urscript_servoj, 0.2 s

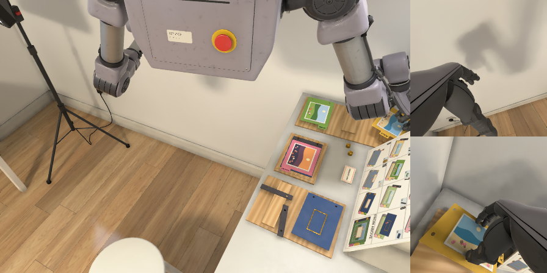R joints 7 27 69 1 -89 109, 366 -572 816, 3 15 -99, -44 -89 -15, 61, tips 14 9 124, 24 84 125, 5 87 125, -12 42 56, -28 39 51. L joints 0 21 100 19 -62 4, 487 386 893, 0 0 -100, -100 0 0, 96, tips 15 12 123, 26 -105 124, 5 -106 125, -16 -106 122, -40 -102 103. Torso joints 644. Base. Camera -591 -180 1619, 65 23 -73, 28 -96 -5
servoj([0.1161, 0.4795, 1.2067, 0.0182, -1.5497, 1.9006]) # right
rq_move(92) # right
set_thumb([0.014, 0.009, 0.124]) # right
set_index([0.024, 0.084, 0.125]) # right
set_middle([0.005, 0.087, 0.125]) # right
set_ring([-0.012, 0.042, 0.056]) # right
set_little([-0.028, 0.039, 0.051]) # right
servoj([-0.0033, 0.3679, 1.7412, 0.3309, -1.0801, 0.0698]) # left
rq_move(0) # left
set_thumb([0.015, 0.012, 0.123]) # left
set_index([0.026, -0.105, 0.124]) # left
set_middle([0.005, -0.106, 0.125]) # left
set_ring([-0.016, -0.106, 0.122]) # left
set_little([-0.040, -0.102, 0.103]) # left
set_torso([0.644])
set_base([0.000, 0.000, 0.0000])

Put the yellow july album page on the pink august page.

servoj([0.0618, 0.3871, 1.3487, -0.0976, -1.6082, 1.8922]) # right
rq_move(132) # right
set_thumb([0.016, 0.021, 0.124]) # right
set_index([0.024, 0.080, 0.125]) # right
set_middle([0.005, 0.081, 0.124]) # right
set_ring([-0.012, 0.042, 0.057]) # right
set_little([-0.027, 0.039, 0.052]) # right
